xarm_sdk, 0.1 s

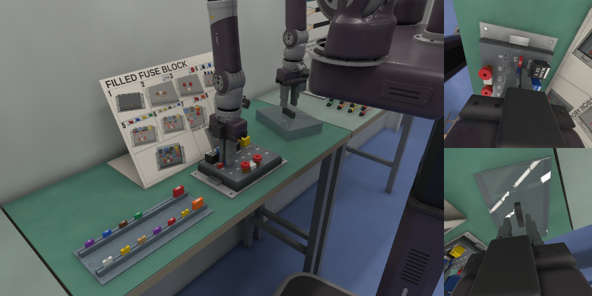R 345 -270 91, -1 0 -100, -49 -87 0, 32. L 350 113 55, 0 0 -100, 99 -17 0, 12. Base. Camera -96 810 554, 48 -72 -49, -83 -56 1
right.set_servo_cartesian([345.1, -270.1, 90.9, -179.9, 0.4, -29.4])
right.set_gripper_position(288)
left.set_servo_cartesian([350.4, 113.3, 55.3, 179.9, 0.0, 80.2])
left.set_gripper_position(109)
base.move(0.0, 0.0, 0.0)

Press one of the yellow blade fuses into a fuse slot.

right.set_servo_cartesian([345.4, -270.0, 90.8, -180.0, 0.4, -29.4])
left.set_servo_cartesian([349.4, 122.0, 73.5, 179.9, 0.0, 80.3])
base.move(-0.1, -0.1, 0.0)
